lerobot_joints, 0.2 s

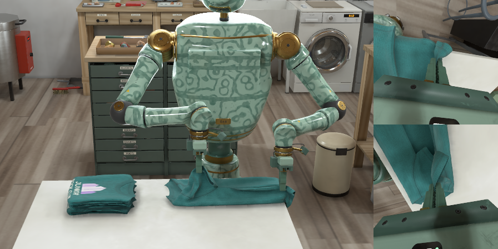R joints 48 32 -77 120 83 -118 29, 335 -101 897, 11 0 -99, 99 1 11, 3. L joints 22 42 -52 116 59 -101 -1, 365 206 838, 23 0 -97, 97 4 23, 3. Torso joints 406. Base. Camera 2086 -177 1803, -92 2 -38, 2 100 1
{"right_j1.pos": 47.9, "right_j2.pos": 31.8, "right_j3.pos": -76.9, "right_j4.pos": 120.1, "right_j5.pos": 83.4, "right_j6.pos": -118.3, "right_j7.pos": 29.5, "right_grip.pos": 3, "left_j1.pos": 21.5, "left_j2.pos": 42.0, "left_j3.pos": -52.2, "left_j4.pos": 116.5, "left_j5.pos": 58.9, "left_j6.pos": -101.0, "left_j7.pos": -0.6, "left_grip.pos": 3, "t1.pos": 405.5, "forward.pos": 0.0, "left.pos": 0.0, "turn_left.pos": 0.0}

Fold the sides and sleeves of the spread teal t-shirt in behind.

{"right_j1.pos": 47.3, "right_j2.pos": 32.0, "right_j3.pos": -77.1, "right_j4.pos": 120.7, "right_j5.pos": 82.0, "right_j6.pos": -117.9, "right_j7.pos": 29.6, "right_grip.pos": 1, "left_j1.pos": 21.0, "left_j2.pos": 42.0, "left_j3.pos": -52.5, "left_j4.pos": 116.8, "left_j5.pos": 57.5, "left_j6.pos": -100.5, "left_j7.pos": -0.4, "left_grip.pos": 1, "t1.pos": 405.5, "forward.pos": -0.1, "left.pos": 0.0, "turn_left.pos": 0.0}
